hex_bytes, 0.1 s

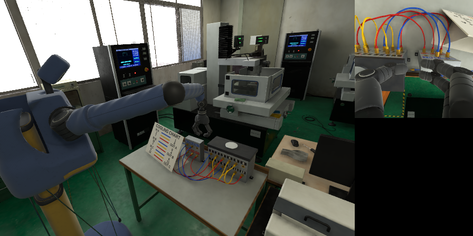R 146 656 1149, 0 100 0, -74 0 67, 25, tips 0 -25 159, 15 23 160, -15 23 160. Base. Camera 1787, -3 40 92, 100 7 0

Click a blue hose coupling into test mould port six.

79991A80F800800800D59800800800800800800800800800800800800
